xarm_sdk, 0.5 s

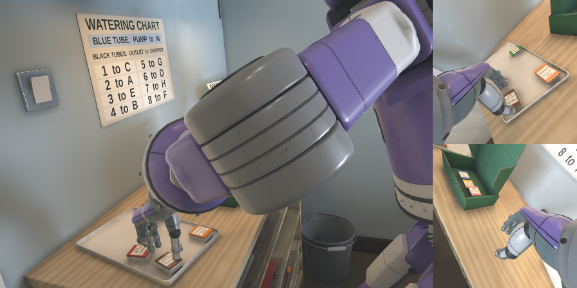R 390 -377 905, -8 -4 -100, 86 50 -9, 46, tips 15 16 125, 24 77 125, 6 77 125, -10 41 66. L 440 256 864, -3 1 -100, -95 31 3, 52, tips 15 -13 125, 24 -80 126, 6 -80 125, -10 -40 66. Base. Camera 100 700 1241, 39 -87 -30, -92 -38 -11
right.set_servo_cartesian([390.1, -377.3, 905.0, -174.9, -0.3, 120.2])
right.set_gripper_position(410)
right.move_thumb(15.3, 15.6, 124.7)
right.move_index(24.0, 77.0, 125.2)
right.move_middle(6.4, 76.8, 125.0)
right.move_ring(-10.1, 40.6, 66.1)
left.set_servo_cartesian([440.1, 256.3, 864.0, 178.1, -0.2, -108.3])
left.set_gripper_position(458)
left.move_thumb(15.2, -13.3, 124.9)
left.move_index(23.7, -80.1, 125.6)
left.move_middle(6.4, -79.7, 125.5)
left.move_ring(-10.1, -40.5, 65.6)
base.move(0.0, 0.0, 0.0)

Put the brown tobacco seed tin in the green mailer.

right.set_servo_cartesian([390.3, -377.1, 905.0, -174.9, -0.3, 120.2])
right.set_gripper_position(409)
right.move_thumb(15.2, 15.9, 124.7)
right.move_index(23.2, 77.1, 125.2)
right.move_middle(6.7, 77.5, 125.5)
left.set_servo_cartesian([434.5, 255.4, 842.1, 175.5, -0.1, -107.8])
left.set_gripper_position(249)
left.move_thumb(15.2, -20.0, 124.9)
left.move_index(23.6, -71.2, 125.6)
left.move_middle(6.4, -71.2, 125.4)
left.move_ring(-10.1, -40.5, 65.7)
base.move(-0.1, -0.2, 0.0)
